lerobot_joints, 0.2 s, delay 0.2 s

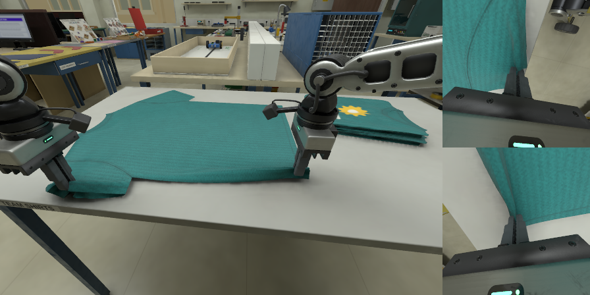R joints 122 28 -125 94 -62 72 -36, 467 -139 831, 0 0 -100, 100 -1 0, 3. L joints 100 79 -88 116 97 -100 -53, 364 352 844, 0 0 -100, -100 2 0, 3. Torso joints 234. Base. Head 6 36. Camera 127 9 1124, 81 8 -58, 10 -100 0
{"right_j1.pos": 121.9, "right_j2.pos": 27.9, "right_j3.pos": -125.0, "right_j4.pos": 93.9, "right_j5.pos": -61.9, "right_j6.pos": 72.0, "right_j7.pos": -36.5, "right_grip.pos": 3, "left_j1.pos": 99.5, "left_j2.pos": 78.5, "left_j3.pos": -87.7, "left_j4.pos": 115.7, "left_j5.pos": 96.8, "left_j6.pos": -99.6, "left_j7.pos": -53.1, "left_grip.pos": 3, "t1.pos": 234.3, "forward.pos": 0.0, "left.pos": 0.0, "turn_left.pos": 0.0, "pan.pos": 5.6, "tilt.pos": 35.6}

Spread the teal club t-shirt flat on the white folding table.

{"right_j1.pos": 125.1, "right_j2.pos": 30.6, "right_j3.pos": -124.7, "right_j4.pos": 101.4, "right_j5.pos": -62.3, "right_j6.pos": 71.8, "right_j7.pos": -32.2, "right_grip.pos": 3, "left_j1.pos": 101.4, "left_j2.pos": 82.2, "left_j3.pos": -85.3, "left_j4.pos": 120.3, "left_j5.pos": 99.6, "left_j6.pos": -103.0, "left_j7.pos": -51.7, "left_grip.pos": 3, "t1.pos": 234.3, "forward.pos": -0.2, "left.pos": 0.0, "turn_left.pos": 0.0, "pan.pos": 5.8, "tilt.pos": 35.8}
